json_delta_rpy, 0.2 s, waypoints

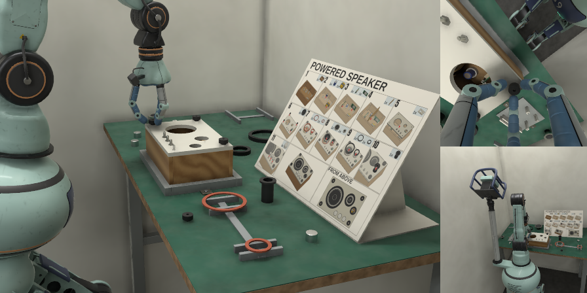R 264 48 113, 0 0 -100, -32 95 0, 28, tips 0 -22 147, 19 11 147, -19 11 147. Base. Camera -30 -1246 481, 33 89 -32, 94 -34 0

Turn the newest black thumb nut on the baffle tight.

{"arm": {"position": {"x": 0.2, "y": 0.0, "z": -0.1}, "rotation": {"roll": 0.5, "pitch": -0.1, "yaw": 29.5}, "thumb": {"thumb_x": 0.0, "thumb_y": -0.1, "thumb_z": 0.0}, "index": {"index_x": -0.2, "index_y": -0.2, "index_z": 0.1}, "middle": {"middle_x": -0.1, "middle_y": 0.1, "middle_z": 0.0}}, "base": {"forward": 0.2, "left": 0.0, "turn_left": 0.0}}
